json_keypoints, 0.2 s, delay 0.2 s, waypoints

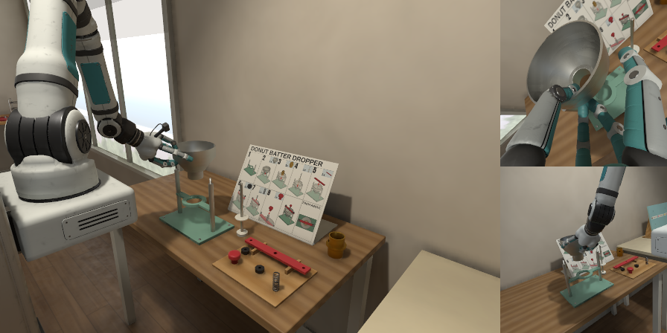R 482 255 277, 78 -11 -61, -60 10 -79, 14, tips 0 -24 152, 85 -28 147, 6 9 147, -7 8 147, -86 -28 147. Base. Camera -89 -682 609, 68 66 -32, 70 -72 -1
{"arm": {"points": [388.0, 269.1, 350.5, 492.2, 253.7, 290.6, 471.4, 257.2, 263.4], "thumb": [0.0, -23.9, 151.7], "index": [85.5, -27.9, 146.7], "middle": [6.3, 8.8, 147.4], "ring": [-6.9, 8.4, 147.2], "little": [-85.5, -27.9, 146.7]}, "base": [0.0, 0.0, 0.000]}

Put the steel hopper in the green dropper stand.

{"arm": {"points": [365.3, 261.8, 299.7, 464.6, 245.0, 233.8, 452.5, 247.1, 218.0], "thumb": [0.0, -19.4, 150.2], "middle": [4.5, 3.9, 145.0], "ring": [-4.2, 3.3, 144.2]}, "base": [0.6, 0.2, 0.000]}
